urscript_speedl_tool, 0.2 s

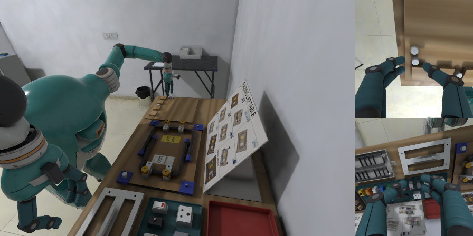R -229 325 186, 1 100 0, 30 0 95, 28, tips 0 -23 146, 12 22 146, -12 22 147. L -77 515 1096, 0 100 0, -23 0 -97, 36, tips 0 27 145, 12 -26 147, -12 -26 147. Base. Camera 563, -2 55 83, 100 4 0

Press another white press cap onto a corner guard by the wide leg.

speedl(in_tool([0.000, 0.000, 0.000, 0.00, 0.00, 0.00]), a=5) # right
rq_move(198) # right
set_thumb([0.000, 0.000, 0.000]) # right
set_index([0.000, 0.000, 0.000]) # right
set_middle([0.000, 0.000, 0.000]) # right
speedl(in_tool([0.002, 0.000, 0.063, 0.00, -0.01, -0.14]), a=5) # left
rq_move(183) # left
set_thumb([0.000, 0.000, 0.000]) # left
set_index([0.000, 0.000, 0.000]) # left
set_middle([0.000, 0.000, 0.000]) # left
set_base([0.000, 0.000, 0.00])
